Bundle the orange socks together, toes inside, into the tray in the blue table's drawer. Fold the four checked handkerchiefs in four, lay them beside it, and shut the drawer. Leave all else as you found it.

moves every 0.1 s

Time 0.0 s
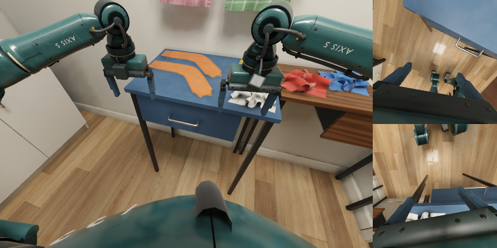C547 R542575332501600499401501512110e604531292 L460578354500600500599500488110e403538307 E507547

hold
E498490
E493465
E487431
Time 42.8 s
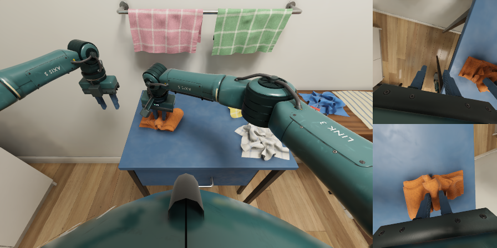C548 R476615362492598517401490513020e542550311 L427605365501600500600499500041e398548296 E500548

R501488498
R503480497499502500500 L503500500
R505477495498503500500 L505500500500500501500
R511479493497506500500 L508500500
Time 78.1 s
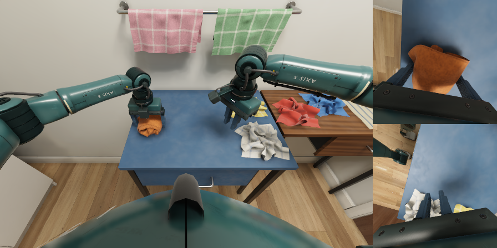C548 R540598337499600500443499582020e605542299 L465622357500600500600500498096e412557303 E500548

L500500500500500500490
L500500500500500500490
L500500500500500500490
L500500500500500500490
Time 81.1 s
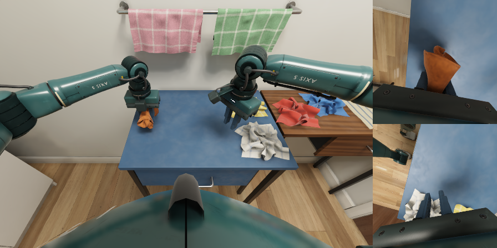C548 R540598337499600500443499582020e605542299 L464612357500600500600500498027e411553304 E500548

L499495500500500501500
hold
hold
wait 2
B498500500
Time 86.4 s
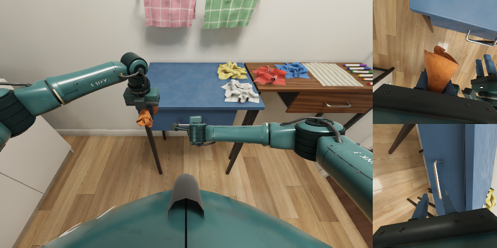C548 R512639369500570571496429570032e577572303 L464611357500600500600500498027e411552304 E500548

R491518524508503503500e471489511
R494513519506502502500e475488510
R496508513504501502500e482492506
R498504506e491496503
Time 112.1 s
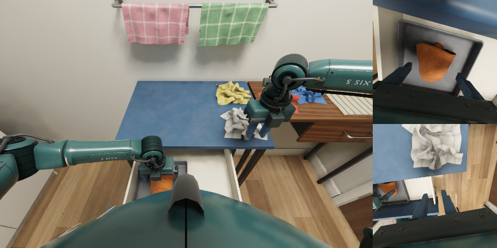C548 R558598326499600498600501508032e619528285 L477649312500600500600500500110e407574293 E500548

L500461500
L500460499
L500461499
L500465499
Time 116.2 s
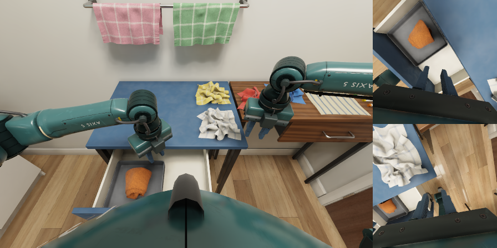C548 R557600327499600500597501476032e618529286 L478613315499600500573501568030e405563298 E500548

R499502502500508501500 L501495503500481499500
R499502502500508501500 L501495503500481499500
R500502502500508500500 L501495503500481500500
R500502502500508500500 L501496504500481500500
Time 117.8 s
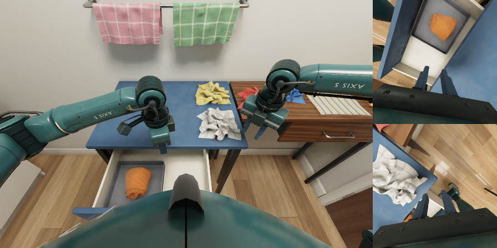C548 R557603331497600500577502436032e617530287 L483609321501600500470500595030e412566300 E500548

R499502503500507500500 L508499505500481499500e504491506
R499502503500507500500 L508498505500481499500
R500502503500507501500 L509499504500481499500
R500502503500507501500 L508499504500482500500
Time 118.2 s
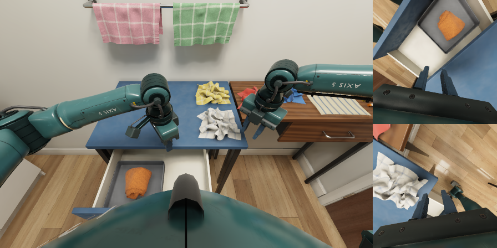C548 R556604332496600500570503428032e616530288 L486608323502600500445501584030e414564302 E500548

R500501502 L506500502500489500500
R500500501500502500500 L502500501500496500500
hold
R500500500
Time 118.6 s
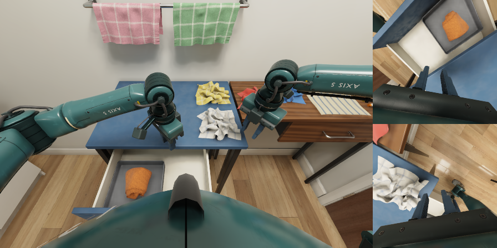C548 R557604333496600500566503425032e616530288 L488608324502600500437501578030e416565302 E500548

L501500500500499500500
R500501501500503500500 L504500502500492499500
R499502503499506501500 L507499504499485499500
R499503504499507501500 L509499505499481499500
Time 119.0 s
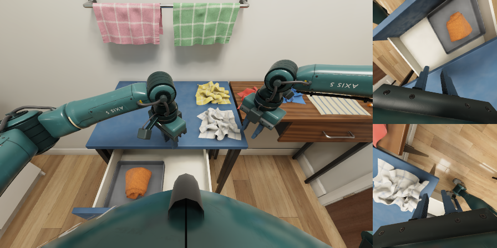C548 R556605334495600500562503422032e616531288 L490608325503600500427502568030e417566303 E500548

R499503504500507501500 L509499505499481500500
R500502503500507500500 L509499504500481500500
R500502503500508500500 L510499504500481499500e508497504
R500502503499508501500 L510500504500481499500e506493505
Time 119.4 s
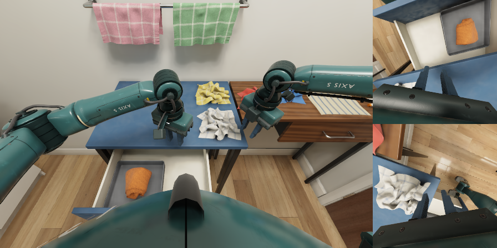C548 R556606335495600500553503415032e616531289 L493608327503600500411503545030e421566304 E500548

R499503504499507501500 L509500505499480499500e507495504
R499502504500507501500 L509500505499481499500
R499502503500508501500 L509500505499481499500
R500503503499508501500 L509500504499481499500
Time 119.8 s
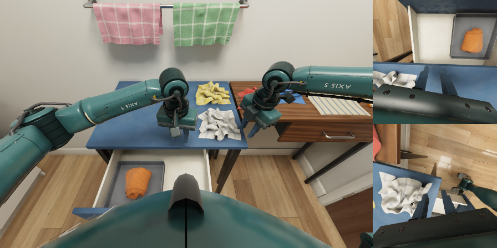C548 R556607336493600500544503410032e615532290 L497608329505600500402505518030e424565305 E500548

R500503503499507500500 L508500504499481499500
R499503503500507500500 L508500504499481500500
R499503503500508500500 L508500504499481500500
R500503503499508501500 L508500504499481499500
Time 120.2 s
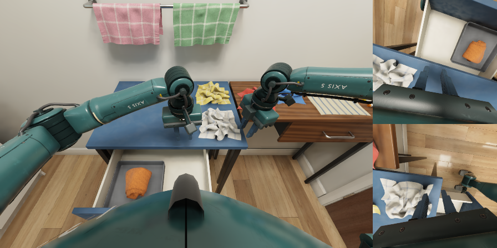C548 R556608338493600500534502406032e614533291 L501608330505600500401505490030e428567306 E500548

R499503503499508501500 L508501505499481499500
R499503503500508501500 L508502505499480499500
R499503503500507500500 L508502504499481499500
R500503503499507500500 L509503504499481499500
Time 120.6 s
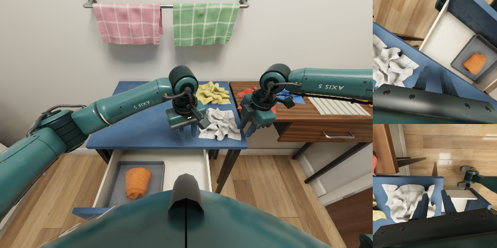C548 R555609339492600500523502403032e614534291 L504608332507600500407506463030e431568306 E500548

R499504503499508501500 L508503504499481500500
R499504503499508501500 L509504504499481500500
R499504503499508501500 L508504504499481499500
R499504504499508500500 L508504504499481499500
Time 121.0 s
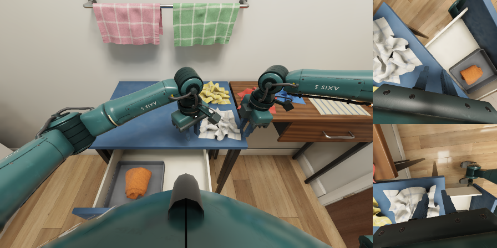C548 R555611340491600500511501401032e613535292 L508610334507600500421506438030e435570306 E500548

R499504503500508500500 L508504505499481499500
R499504503500508501500e499498501 L509505505498481499500
R499504503499507501500 L509505504498481499500
R499504503499507500500 L508505504499481499500
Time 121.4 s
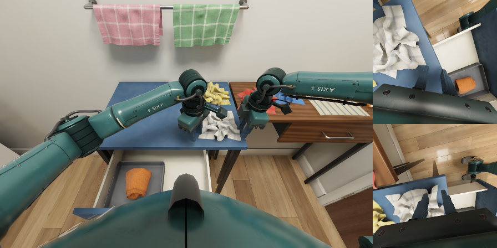C548 R555614342491600500500500400032e612535293 L511613336509600500442505419030e439572305 E500548

R499505503499508500500 L508506504499481499500
R499504503499508501500 L509506504498481499500
R499504503499508501500 L509506504498481499500
R499504503500507501500 L508505504498483500500
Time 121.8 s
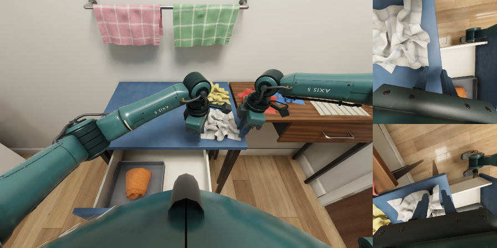C548 R554615343490599500489498401032e611536294 L515615337510600500466503406030e443574304 E500548

R499504503500506500500 L506504503499486500500e508506499
R500502502500504500500 L504503502499490500500
R500501501500503500500 L503502502499493499500
hold
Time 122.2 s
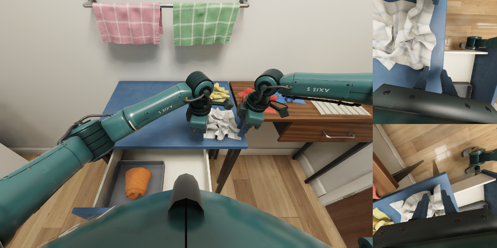C548 R554615344490599500483499401032e611536294 L516615339510599500479502402030e446574304 E500548

hold
hold
R499500497 L500501500501500501500
R498501494499500499500 L500502500501500502500
R497501490499500497500 L500503500500500503500
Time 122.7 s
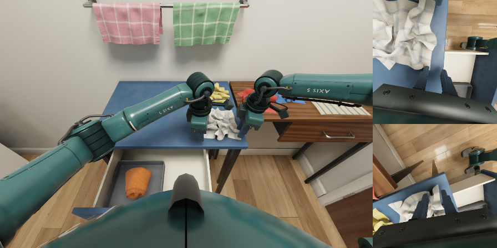C548 R554616342490600500483498402032e611536294 L516616338509600500480502402030e446574304 E500548

R497502488500500496500 L499505500500500503500
R496504488500500496500e498497502 L499507500500500504500
R497507491500500496500e495496504 L499508500500500505500
R498510494500500496500 L500509500500500504500
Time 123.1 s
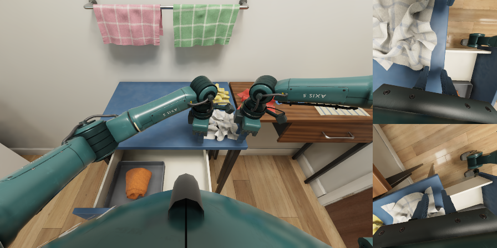C548 R552618338496600500483499401032e610536295 L516619339504600500479501402030e449574304 E500548

R499511497500500497500 L500510500500500503500
R499509499500500498500 L500506500500500502500
R500507499500500498500 L500505500500500502500
R500505499
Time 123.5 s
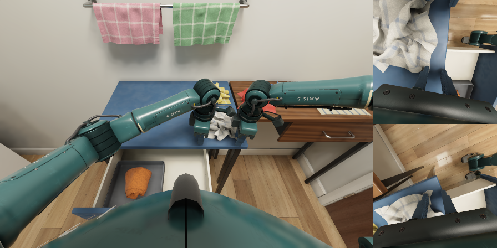C548 R552621337500600500483500402032e608536297 L516621339500600500480500402030e450574304 E500548

hold
hold
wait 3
R500501500 L500501500
R500502500 L500502500
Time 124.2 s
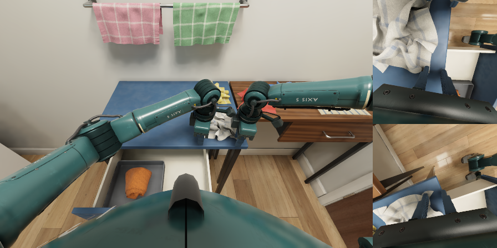C548 R552621337500600500483500402032e608536297 L516622339500600500480500402030e450574304 E500548

R500502500 L500503500
R500502500
R500502500 L500502499
hold
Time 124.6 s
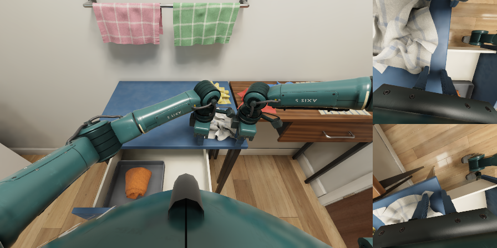C548 R552622337500600500483500402032e608537297 L516623339500600500480500402030e450575304 E500548

L500501500
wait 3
L500501500
R500502499 L499502499
R500502497 L498502497
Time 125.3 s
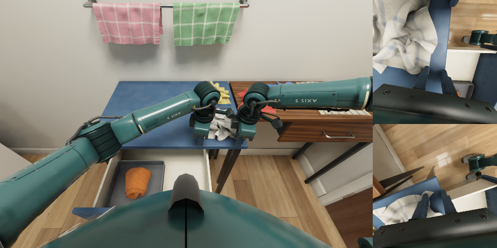C548 R552622337500600500483500402032e608537297 L516623338500600500480500402030e450575304 E500548

R500502495 L497503496
R500502494499500500497 L496503494
R500502494499500500497 L495503493
R500502493 L495502493
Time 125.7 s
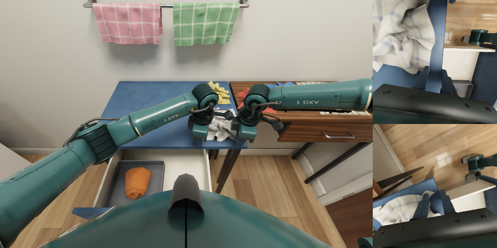C548 R552622335500600500483500401029e608537296 L515623336500600501479501402030e448576303 E500548

R500502493 L495502493
R499502494 L496503494
R499502496 L497502495
hold
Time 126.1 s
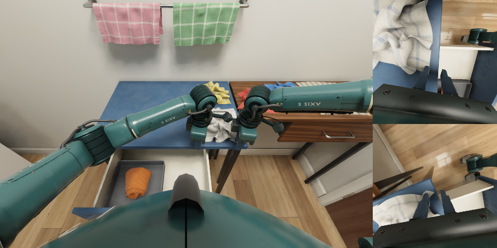C548 R551622333500600500483500401029e609537296 L513623334500600501480501402030e446577303 E500548

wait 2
R500499499 L499500500
R500497499 L500498500
R500495500 L500496501
R500494502 L501495503499501500500
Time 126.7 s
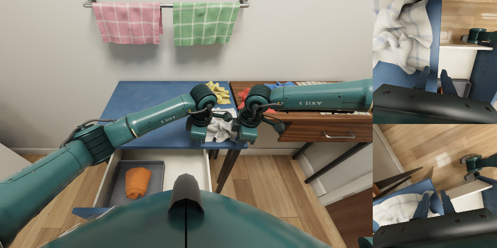C548 R551621333500600500483500401029e609536296 L513622334500600500480500402030e446576303 E500548

R501496506 L502497506
R501499509 L503499509
R502500511 L503500511
R502500512 L503500512
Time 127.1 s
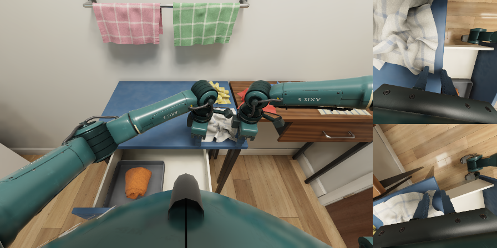C548 R552620336500600499483500401029e608536296 L514621338500600499479499402030e448575304 E500548

R502500511 L502500510
R501500508 L502500508
R500500505
R500500502
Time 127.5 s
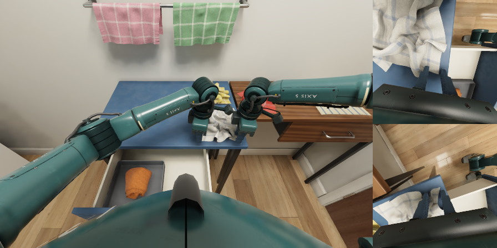C548 R553620340500600499483499401029e607536297 L515621341500600499479499402030e450573305 E500548

hold
hold
hold
R500500501500502501500 L501500502
R500500502500504501500 L502500504501499500500
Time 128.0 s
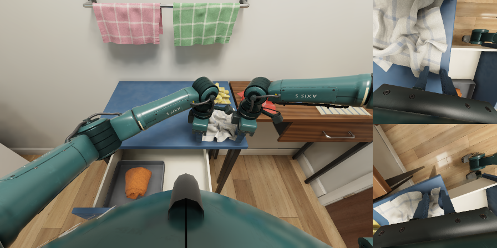C548 R553620340499600500481499402029e607536297 L515621341500600500479499402030e450573305 E500548

R500502503500506500500 L503500505
R500503502500506500500 L502501504
R500504501500504500500 L502502503
R500504501500502500500 L502502501
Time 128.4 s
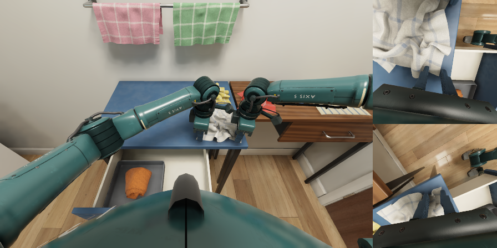C548 R553621341499600500474499403029e607537297 L516622343500600500480500402030e452573305 E500548

L501502500
hold
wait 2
R500501499
R500502499 L500502500
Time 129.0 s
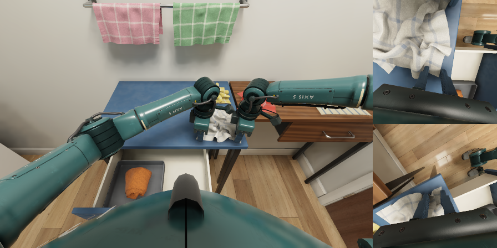C548 R552622341499600500474500403029e607537298 L516622343500600500480500402030e452573305 E500548

R500503500 L500503500
R500503500 L500503500
R500503500 L500503500
hold
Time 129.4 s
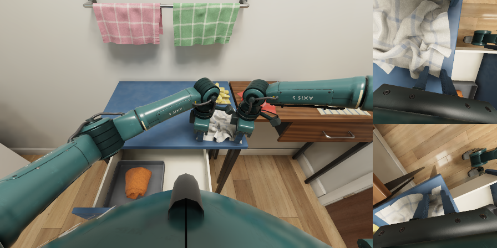C548 R552622341500600500474500403029e607538298 L516623343500600501480501402030e452573305 E500548

R500503500 L500504500
hold
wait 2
R500503500500500500490 L500503500499500500490
R500503500500500500490 L500503500499500500490
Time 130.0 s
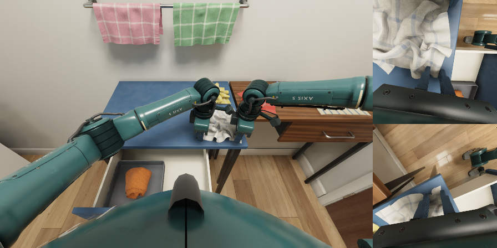C548 R552622341500600501474500403023e606538298 L516623343500600501480501402020e452573305 E500548

R500503500499500500490 L500503500499500500490
R501503499499500500490 L499503500499500500490
R501503499499500500491 L499503500499500500493
R501503499500500500495 L499503499500500500495
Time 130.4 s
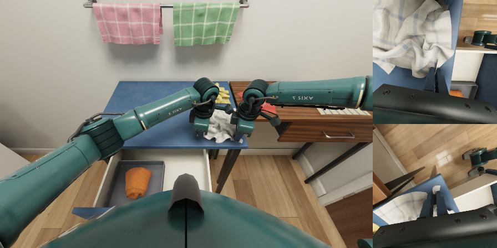C548 R552622341499600500474500403006e607538298 L516623343500600501480501402002e452573305 E500548

R500503499500500500495 L500503499
R501504499
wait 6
L500504500
hold
L500503500
hold
hold
R501502499
hold
hold
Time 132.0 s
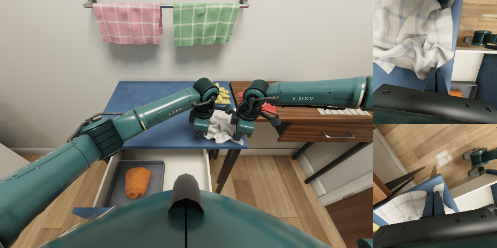C548 R552622341500600501474500403002e607538298 L516623343500600501480501402002e452573305 E500548

R500503500
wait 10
L500504500
hold
L500503500
hold
hold
hold
hold
hold
hold
hold
hold
L500504500
hold
L500503500
hold
hold
hold
hold
hold
hold
L500504500
hold
L500503500
hold
hold
R500499500499500500500 L499499500499500500500
R500494501499499500500 L499494500499499500500
R500487503499498500500 L498486501
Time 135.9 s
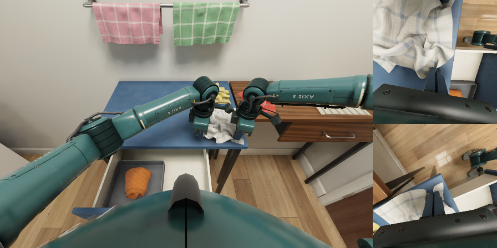C548 R552621341500600499475499403002e606537298 L516621343500600500480500402002e452573305 E500548

R499480504500497500500 L496479502499498500500
R498475504500497500500 L494473503499498500500
R497471505500496500500 L492470503500497500500
R496470505501496500500 L489469503501497500500
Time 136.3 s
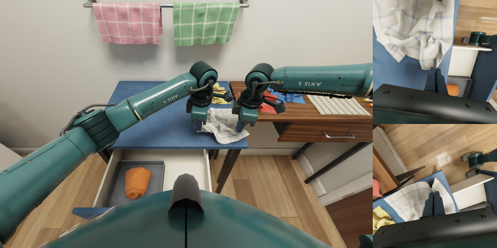C548 R552610343500600499480499402002e607533297 L513610344500600500484500401002e450569307 E500548

R494470506503496500500 L487470504503497501500
R491470506504496499500 L486470505504497500500
R490471506504496499500 L485470505504496500500e484485505
R488471506505496500500 L484471505505496500500e480478507
